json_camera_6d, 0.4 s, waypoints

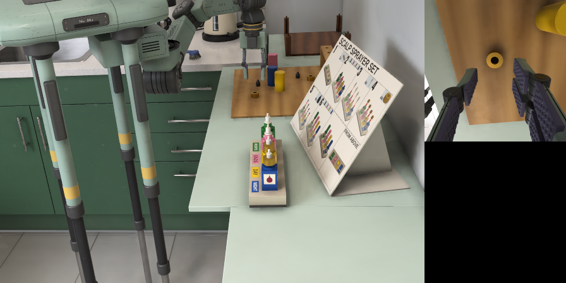R 141 -227 1781, 7 90 44, 98 2 -19, 44. Base. Camera 1585, -7 -89 -44
{"arm": {"position": [0.141, -0.227, 1.781], "rotation": [0.175, -0.442, 0.880, 0.982, 0.019, -0.186], "gripper": 0.044}, "base": [0.000, 0.000, 0.000]}

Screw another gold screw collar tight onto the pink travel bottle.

{"arm": {"position": [0.145, -0.170, 1.810], "rotation": [0.176, -0.442, 0.880, 0.982, 0.018, -0.187], "gripper": 0.044}, "base": [0.000, 0.000, 0.000]}
